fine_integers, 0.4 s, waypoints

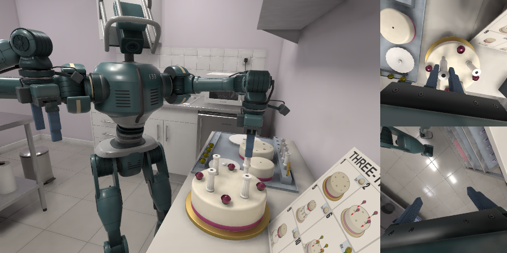R 302 -308 252, 0 0 -100, 96 29 0, 110. L 537 195 179, 1 0 -100, 66 -75 0, 23. Base. Camera 927 -282 438, -79 53 -30, 54 84 4
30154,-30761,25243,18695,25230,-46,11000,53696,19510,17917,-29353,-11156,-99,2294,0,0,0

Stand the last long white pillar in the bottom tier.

30159,-30758,25243,18694,25229,-48,11000,53749,19572,13347,-29366,-11164,-102,1692,23,-10,3
